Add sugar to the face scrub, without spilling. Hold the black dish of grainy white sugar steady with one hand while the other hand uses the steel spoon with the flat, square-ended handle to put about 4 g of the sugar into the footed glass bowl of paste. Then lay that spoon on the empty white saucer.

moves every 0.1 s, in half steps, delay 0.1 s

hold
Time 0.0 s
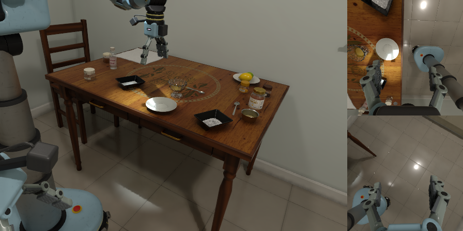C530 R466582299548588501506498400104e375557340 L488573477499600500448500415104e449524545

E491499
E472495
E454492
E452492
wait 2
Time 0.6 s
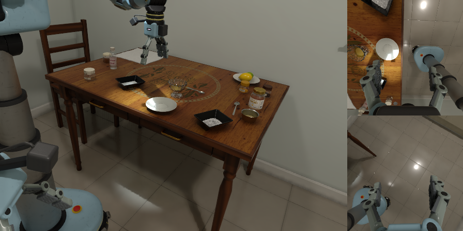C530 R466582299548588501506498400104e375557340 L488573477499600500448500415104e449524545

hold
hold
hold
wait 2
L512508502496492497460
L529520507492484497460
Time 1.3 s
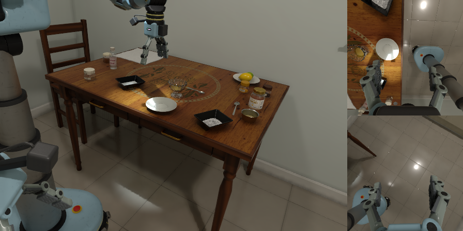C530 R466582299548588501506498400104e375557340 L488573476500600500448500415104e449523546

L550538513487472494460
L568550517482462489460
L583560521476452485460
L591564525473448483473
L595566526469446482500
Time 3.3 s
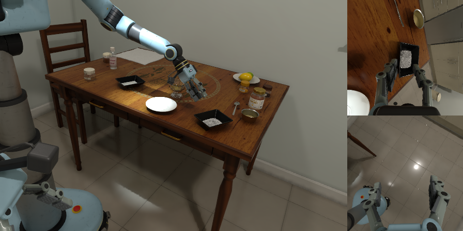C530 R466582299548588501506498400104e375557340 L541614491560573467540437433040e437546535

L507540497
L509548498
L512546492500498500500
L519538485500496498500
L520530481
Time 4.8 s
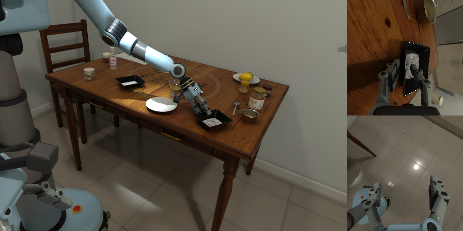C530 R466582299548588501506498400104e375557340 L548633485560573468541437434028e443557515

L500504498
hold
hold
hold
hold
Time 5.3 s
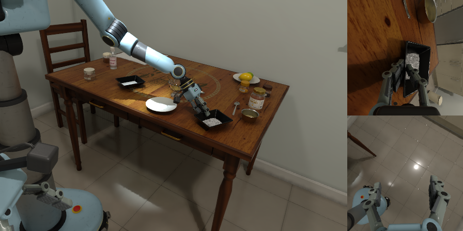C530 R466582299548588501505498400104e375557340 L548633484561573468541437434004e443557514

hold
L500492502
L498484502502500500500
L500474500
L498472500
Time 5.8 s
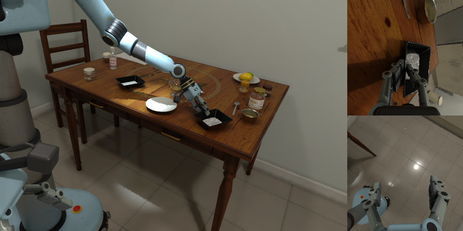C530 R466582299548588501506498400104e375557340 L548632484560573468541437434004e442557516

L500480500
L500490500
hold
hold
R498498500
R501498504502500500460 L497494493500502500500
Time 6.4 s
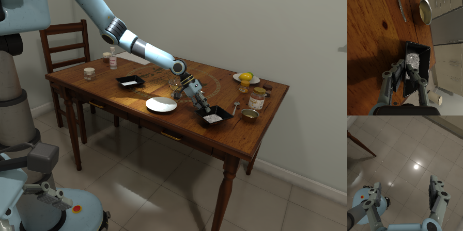C530 R466582299548588501506498400104e375557340 L548628485560573468541437434004e442556518

R508496512504500501460 L493488482500506500500
R516494523506498501460 L486476467500508500500
R526492537510498500460 L479466449498512500500
R532490547514498501460 L473452428498514500500
R539488554516498501464 L464444406496516499500
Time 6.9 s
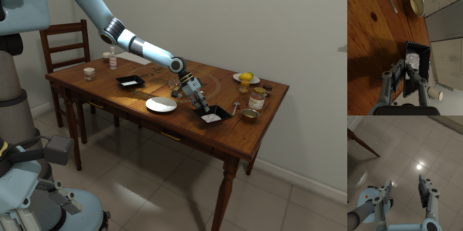C530 R471581306547588508507505400051e380556343 L544622475558573464536437431004e439556519

R542486559518498501500 L459440393498516500500
R542486559518498501500 L456444386498518500500
R542486559518498503500 L456446384500518500500
R542486559518498503500 L455448382500516500500
R542486561518498501500 L455450382498514500500
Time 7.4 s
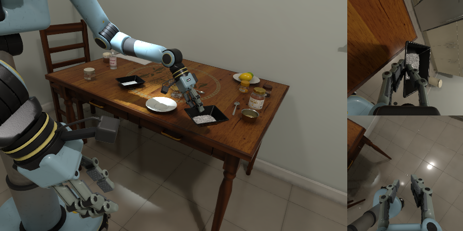C530 R481578319545587521508519402030e388552347 L534609450553573457527437427004e436561515

R542486559518498501500 L453452381496514499500
R542484559516498501500 L453456379496514499500
R542486559516498501500 L455456380500514500500
R542486559516498501500 L455458382502512500500
R540486558518498501500 L454456384502512500500
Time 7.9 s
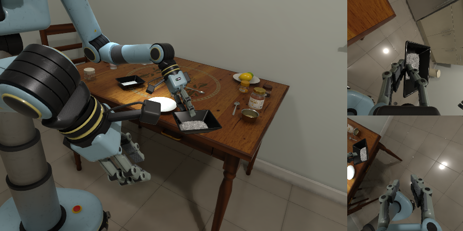C530 R492575334543583534509534406030e398546351 L522598420548573451518437424004e430569494

R540484560518498501500 L454456386498512500500
R540486558516498501500 L457460392492512501500
R540484556516498501500 L462464406486510499500
R535486551514498503500 L470470421482508497500
R529488542512500500500 L476474441482506497500
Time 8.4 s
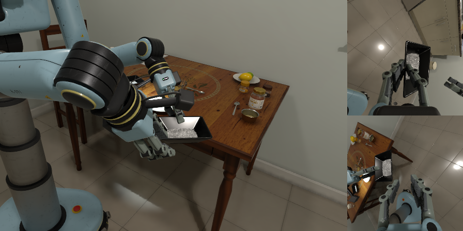C530 R504571350541578548511548413030e408536355 L511588392543569442510432427004e422571465

R521492530508500499500 L481482458484506497500
R511494518 L488488475488504498500
hold
R500500502
hold
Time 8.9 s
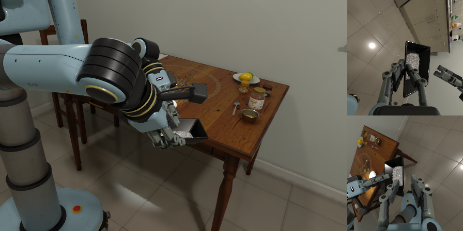C530 R507570354541576551511551415030e410534356 L508585386542564435508426433004e419570462

hold
R503506507500502500500
R505514515
R508522524500502498500
R511526527500502498500
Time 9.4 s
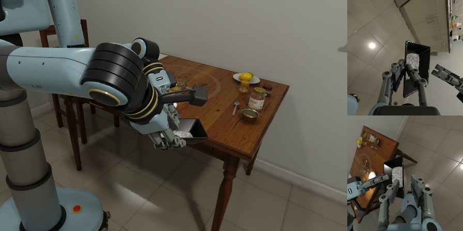C530 R508573357542576551510551415030e410534357 L508585386542564436508427433004e419571462

R509530528
R510528524
R505524515
R504516511
hold
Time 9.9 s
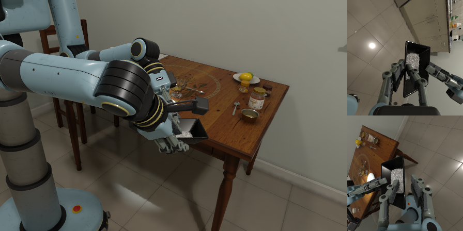C530 R510579361542575551510552415030e411534359 L509585386542564436508427433004e419571462

hold
hold
hold
R500498502500502500470
hold
hold
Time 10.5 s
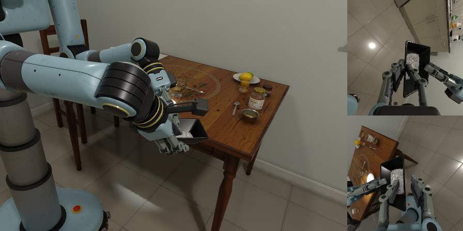C530 R510580362542575550509552415027e411534360 L508585386542564436508427433004e419571462

hold
hold
hold
hold
hold
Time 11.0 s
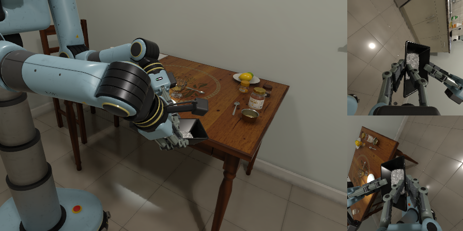C530 R510580362543575550509552415004e411535360 L508585386543563436508426433004e419571462

hold
L500498500500500502530
hold
L498498502500500500500
L498500502
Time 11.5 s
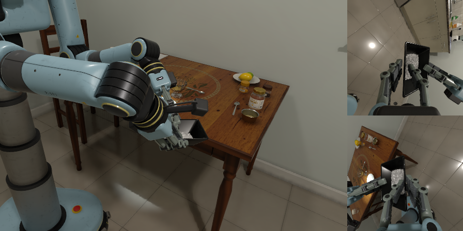C530 R510580362542575550509551415004e411535360 L509585385542564436508426433023e420570462

hold
hold
R500498502
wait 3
L497496504
L495492507
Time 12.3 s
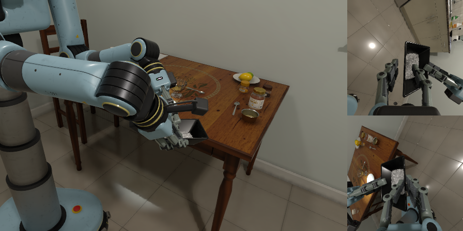C530 R510580362543575550509551415004e411535360 L508585386543564436508426433036e419571462

L491482517
L486470530
L487464550504504501500
L493470572512510502500
L507478597522518504500
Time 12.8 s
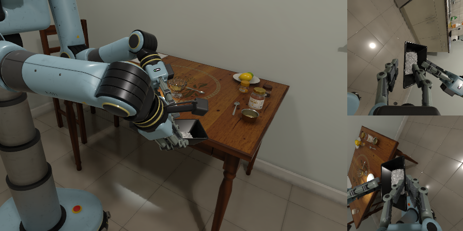C530 R510580362542575550509552415004e411535360 L506580392542564436508427432036e419571467

L516486621530524503500
L524490637534528504500
L526494643533530506500
L528492644533530508500
L530494644533528508500
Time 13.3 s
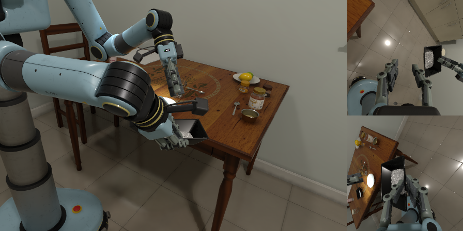C530 R510580362543575550509551415004e411535360 L510577421528579446494445417036e439565498

L532494644533524508500
L532494644533524508500
L532494644531522506500
L533494642530522505500
R498498500 L533496642528520505500
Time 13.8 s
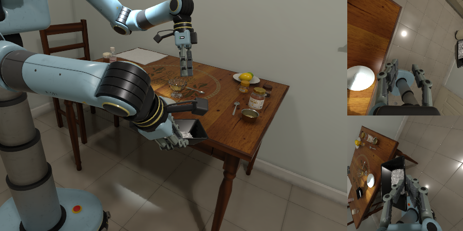C530 R510580362543575550509551415004e411535360 L520575461512594467475471408036e454539529

L533494642526520505500
L533496642526520505500
L533494640526518505500
L533494640524518502500
L533494640522518502500
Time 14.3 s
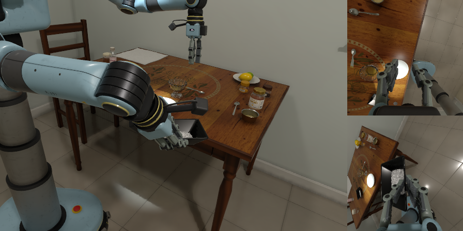C530 R510580362543575550509551415004e411535360 L528574493504599485461488409036e456526538

L533496642522518502500
L533496640522518500500
L531496640523518498500
L533494640523518496500
L530494634521516494500
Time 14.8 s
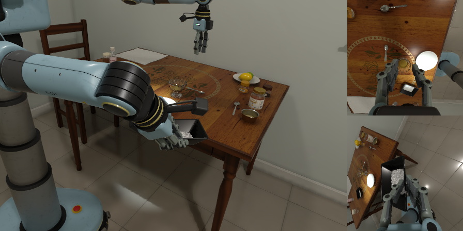C530 R510580362543575550509551415004e411535360 L537573528502600502447503416036e458517542

L528496623521514494500
L522496602518512493500
L515496572513510494500
L508496544511506496500
L503498519
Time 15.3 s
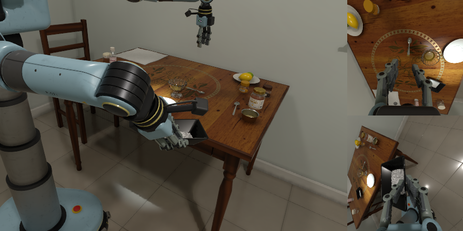C530 R510580362542575550509551415004e411535360 L544572557507598516437517425036e461514541

hold
hold
hold
hold
R500502500 L500504500
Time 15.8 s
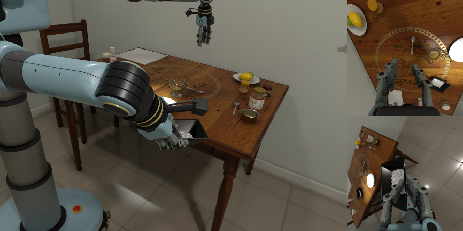C530 R510580362542575550509551415004e411535360 L544572559508598518436519425036e460514541

R500510500e500510498 L500512500e500512500
R498522500e500526500 L500522500e500522500
R498534500e500540500 L498534500e500534502
R500544500e500544498 L500544500e500542500
R500554500e500546498 L498554500e500548498
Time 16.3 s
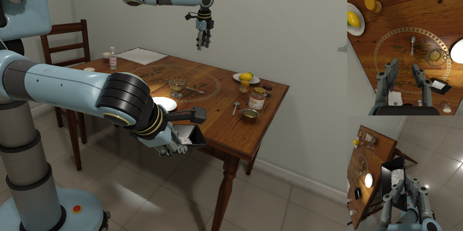C530 R510585362542575550509551415004e411539360 L544578559508598518436519425036e460518541

R500550500e500548498 L500550500e500546500
R498546500e500550500 L498546500e500544500
R498542502e500550500 L498544500e500542502
R498542502e500548500 L498542500e500540502
R500538500e500546500 L500538500e500538502
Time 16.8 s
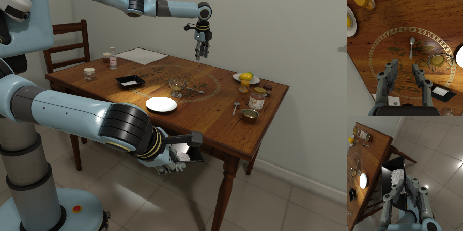C530 R510599363542575550509551415004e411553360 L544592559508598518436519425036e460532541

R498540500e500546498 L500538500e502538502
R498540500e500546498 L498540500e500538502
R498538500e500546500 L498538500e500538502
R500540500e502546500 L498540500e500538502
R500538500e502548500 L500538500e502538502
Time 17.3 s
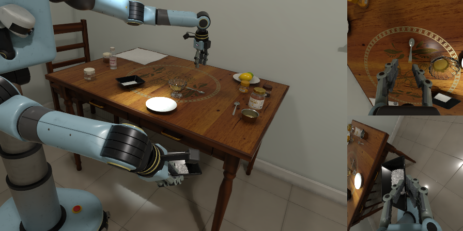C530 R510608362543575550509551415004e411563361 L544601559508598518437519425036e460540541

R500542502e500550500 L500542500e502540502
R498540500e500550500 L500540500e501538504
R498540500e500550500 L498540500e499536504
R498538500e500550500 L498538500e499534504
R500540500e502548500 L498542500e499536504
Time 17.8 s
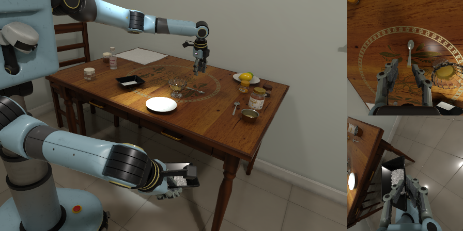C530 R510620362542575550509551415004e411578361 L544612559508598518436519425036e460551542

R500536500e502548500 L500538500e501532504
R500524500e502548500 L500526500e501524508
R498510500e502532500 L500512500e499510508
L498502500
hold
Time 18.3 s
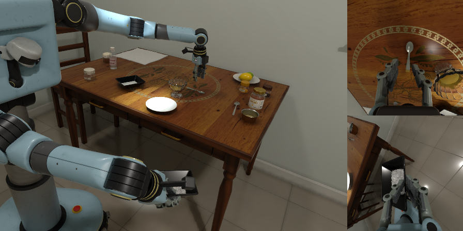C530 R510626362543575550509551415004e411587362 L544619558508598518437519425036e460556544

hold
hold
hold
L497510504496502501490
L493524505491504504500
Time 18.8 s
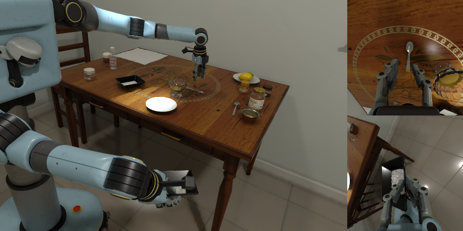C530 R510626362543575550509551415004e411587362 L544619559508598517436518425036e461556543

L490536508486506510500
L488540510482508511500
L488550510480510511500
L488558508484508507500
L491554502491506504500
